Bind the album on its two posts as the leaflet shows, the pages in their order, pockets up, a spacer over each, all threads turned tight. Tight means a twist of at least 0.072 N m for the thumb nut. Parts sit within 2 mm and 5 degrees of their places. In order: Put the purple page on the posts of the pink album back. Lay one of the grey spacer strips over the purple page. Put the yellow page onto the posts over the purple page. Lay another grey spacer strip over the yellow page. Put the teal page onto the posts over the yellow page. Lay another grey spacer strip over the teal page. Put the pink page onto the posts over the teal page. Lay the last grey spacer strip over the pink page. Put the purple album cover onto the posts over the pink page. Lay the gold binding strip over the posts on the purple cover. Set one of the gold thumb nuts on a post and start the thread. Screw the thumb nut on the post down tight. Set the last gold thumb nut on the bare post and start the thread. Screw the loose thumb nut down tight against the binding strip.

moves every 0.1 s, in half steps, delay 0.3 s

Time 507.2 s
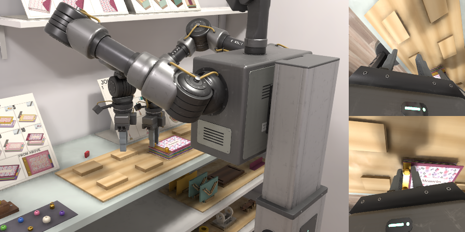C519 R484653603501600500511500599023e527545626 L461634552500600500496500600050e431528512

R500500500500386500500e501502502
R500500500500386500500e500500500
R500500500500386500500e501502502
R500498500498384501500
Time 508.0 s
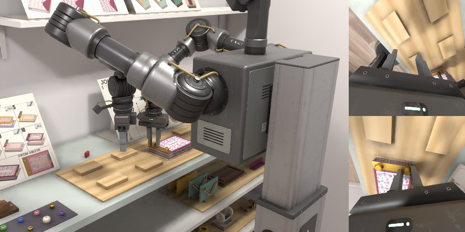C519 R484653603500600500401500511023e528545626 L461634552500600500496500600050e431528512

hold
R501500502500500500490
hold
R500500500
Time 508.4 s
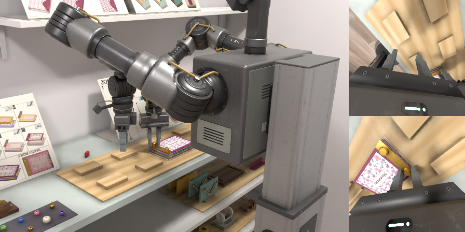C519 R484653603500600500404500471023e527544625 L461634551500600500496500600050e431528512

hold
R500500500500508500500
R500500500500548500500
R500500500500590500500
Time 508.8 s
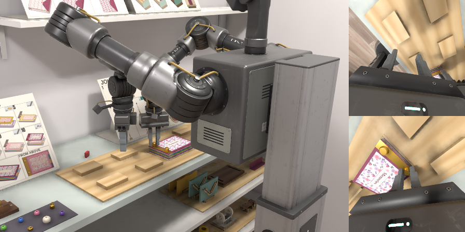C519 R484653603500600500404500471017e527544625 L461634552500600500496500600050e431528512

R500500500500610500500
R500500500500612500500
R500500500500612500500
R500500500500614500500
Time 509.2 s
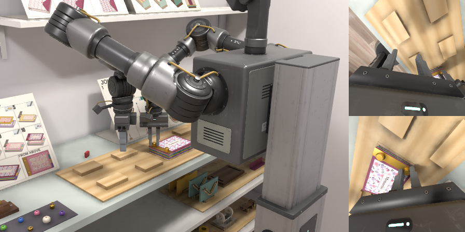C519 R484653603500600500403500525017e528548628 L461634552500600500496500600050e431528512

R502500499500614500500
R502500499500614500500
R499500498500614500500
R500500500500616500500
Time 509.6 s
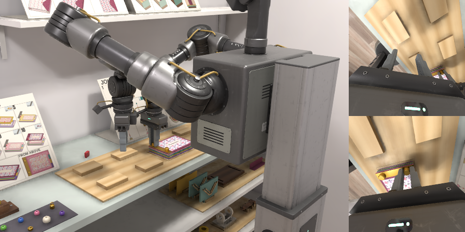C519 R484653603500600500444500583017e530554632 L461634552500600500496500600050e431528512

R500500500500614500500e501516502
R501500498499612498500e500500500
R501500498499612498500e500502500
R499500498502614499500e497500497
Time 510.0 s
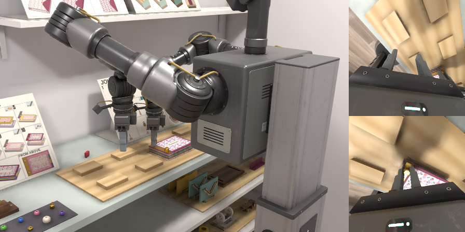C519 R484653603500600500524500597017e531559634 L461634552500600500496500600050e431528511

R500500500502616499500e497502497
R500500500500616500500e500496500
R500500500500614500500e500500500
R500500500500614500500e500498500
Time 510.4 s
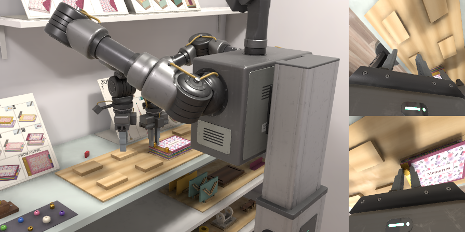C519 R484653603500600500592500538017e530559633 L461634552500600500496500600050e431528511

R500500500500614500500
R500500500500614500500e500502500
R500500500500614500500e499496498
R500500500500614500500e499494498
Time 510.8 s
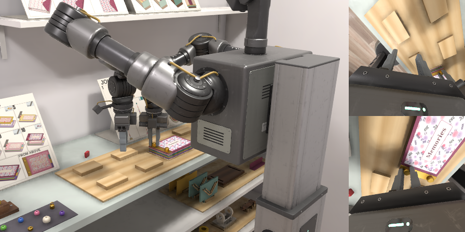C519 R484653603500600500594500466017e531560634 L461634552500600500496500600050e431528512

R500500500500614500500e500502500
R500500500500612500500e500498500 L500500500
R500500500500614500500e500500500
R500500500500606500510
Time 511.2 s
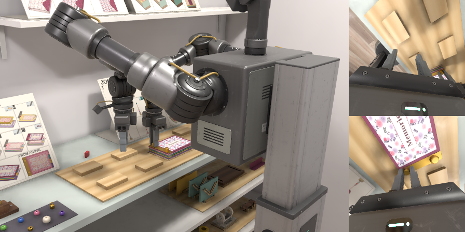C519 R484653603500600500538500408017e530559634 L461634551500600500496500600050e431528511

R500500500500570500506
hold
hold
hold
